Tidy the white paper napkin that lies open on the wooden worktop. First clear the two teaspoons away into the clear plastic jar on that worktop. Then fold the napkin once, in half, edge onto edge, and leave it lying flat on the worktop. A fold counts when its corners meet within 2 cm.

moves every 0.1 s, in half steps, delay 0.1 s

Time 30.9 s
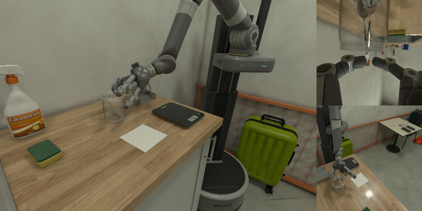C524 R454560422417541462542501409011t500482658i530624657m500516660r470625657e552445464

R527460513507496491500
R521470510505498492500
R511484507503498494500
hold
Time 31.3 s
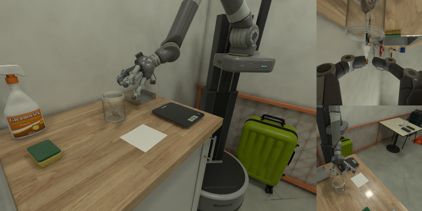C524 R460553425421548462545502411011t500482658i530624657m500516660r470625657e560434468

hold
hold
hold
Rt500491508m500509507
Rt500469520m500531519
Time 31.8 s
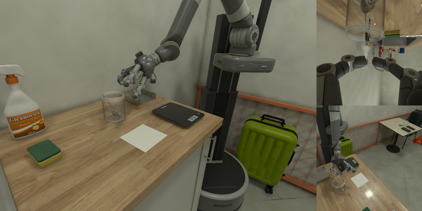C524 R460552425422548461545502411011t500482658i530624657m500516660r470625657e561433469

Rt500445521m500551520
Rt500437511m500559511
R500498500
Rt500474496m500527496
